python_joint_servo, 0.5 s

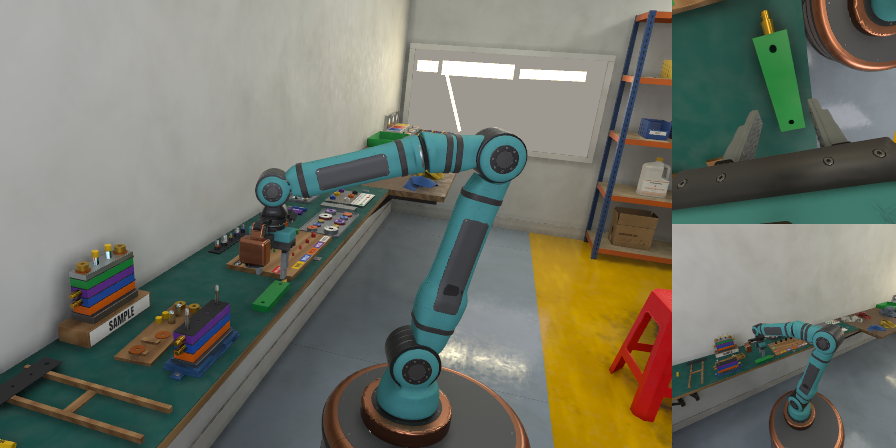R joints 3 -18 125 0 73 -72, 456 -19 883, 1 1 -100, -93 36 0, 56. Base. Camera 435 1218 1442, -11 -94 -32, -99 9 6
arm.servo_j([0.050, -0.323, 2.180, 0.006, 1.277, -1.249])
arm.gripper.move(0.056)
base.move(0.000, 0.000, 0.000)

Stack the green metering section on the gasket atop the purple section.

arm.servo_j([0.061, -0.321, 2.210, -0.004, 1.248, -1.258])
